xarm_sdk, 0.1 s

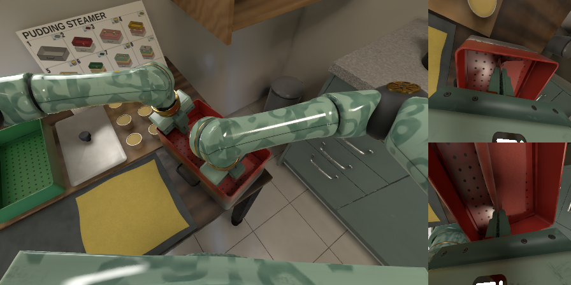R 359 -33 878, 19 -18 -97, 70 -66 26, 2. L 497 108 877, 18 -17 -97, 71 -66 25, 3. Base. Head 2 57. Camera 140 2 1351, 55 2 -84, 4 -100 0
right.set_servo_cartesian([359.0, -32.7, 877.6, 165.1, 0.2, 46.7])
right.set_gripper_position(19)
left.set_servo_cartesian([496.6, 107.7, 877.5, 165.8, 0.3, 47.3])
left.set_gripper_position(25)
base.move(0.0, 0.0, 0.0)
head.move(2.1, 56.9)

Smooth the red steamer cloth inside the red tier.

right.set_servo_cartesian([356.1, -29.6, 870.1, 163.7, 0.2, 46.7])
right.set_gripper_position(7)
left.set_servo_cartesian([493.8, 109.9, 870.9, 164.4, 0.3, 47.3])
left.set_gripper_position(0)
